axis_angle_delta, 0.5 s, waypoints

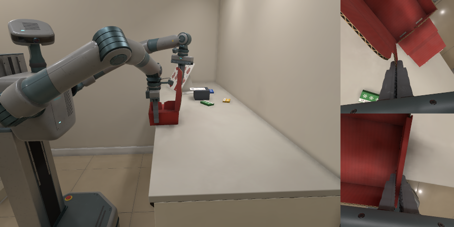R 565 57 890, 1 -1 -100, 4 -100 1, 9. L 708 315 1033, -10 0 -99, -87 49 9, 2. Base. Camera 623 -914 1274, 2 94 -34, 100 -2 -2

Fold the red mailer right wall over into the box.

right position: -0.1 0.1 -1.0; rotation: 0.84 0.06 0.53 0.6; gripper: 0.4
left position: -2.0 0.6 0.0; rotation: 0.09 0.02 1.00 26.8; gripper: 4.4
base: 0.0 0.0 0.0
